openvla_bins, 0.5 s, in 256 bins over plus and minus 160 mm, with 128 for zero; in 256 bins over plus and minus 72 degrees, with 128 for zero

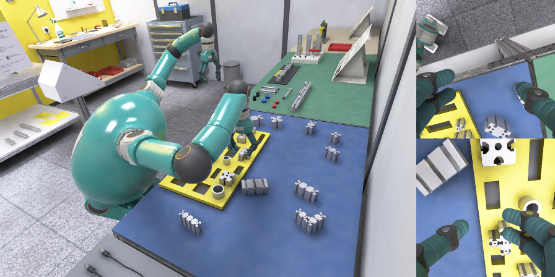R 123 44 907, 12 81 57, -84 -22 50, 36, tips 0 -27 145, 12 26 147, -12 26 146. L 16 -313 1291, 10 83 54, 77 -41 48, 67, tips 0 43 145, 12 -41 147, -12 -41 147. Base. Camera 655, -11 -83 -55

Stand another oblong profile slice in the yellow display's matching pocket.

144 164 75 149 100 98 206 128 109 128 128 146 128 128 146 128 128 128 128 128 128 128 136 128 128 128 128 128 128 128 128 128 128 128 128
